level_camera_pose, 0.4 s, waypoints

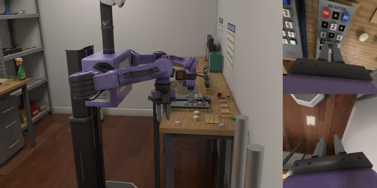R 79 447 1141, 0 100 0, 98 0 19, 28. L 277 528 1640, 0 100 0, -17 0 -99, 15. Base. Camera 589, -1 29 96, 100 3 0
R520612535500600500598500519028 L569632660500600500483500401015 B500500500

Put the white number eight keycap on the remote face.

L569633660500600500483500401000
